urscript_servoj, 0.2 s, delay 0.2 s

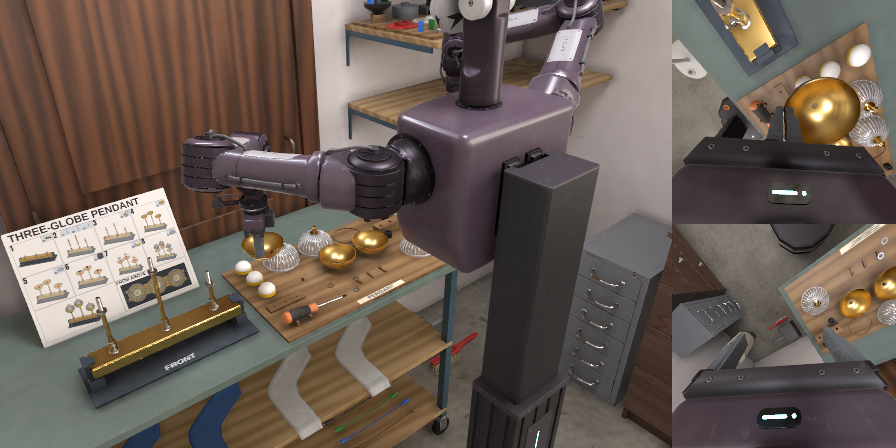R joints -24 129 23 109 -76 31 156, 424 -369 365, -7 -3 -100, 48 88 -6, 110. L joints 94 42 -109 88 -74 3 11, 524 231 187, 0 0 -100, 81 -58 0, 3. Torso joints 858. Base. Camera -572 752 933, 72 -50 -49, -59 -81 -4
servoj([-0.4132, 2.2459, 0.3951, 1.9071, -1.3211, 0.5492, 2.7310]) # right
rq_move(0) # right
servoj([1.6431, 0.7248, -1.8988, 1.5339, -1.2861, 0.0587, 0.1906]) # left
rq_move(249) # left
set_torso([0.858])
set_base([0.000, 0.000, 0.0000])

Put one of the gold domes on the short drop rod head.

servoj([-0.4104, 2.2486, 0.3961, 1.9052, -1.3241, 0.5530, 2.7290]) # right
servoj([1.8595, 0.8843, -2.0489, 1.5605, -1.3142, 0.1825, 0.2032]) # left
rq_move(255) # left
set_torso([0.856])
set_base([0.000, 0.000, 0.0001])
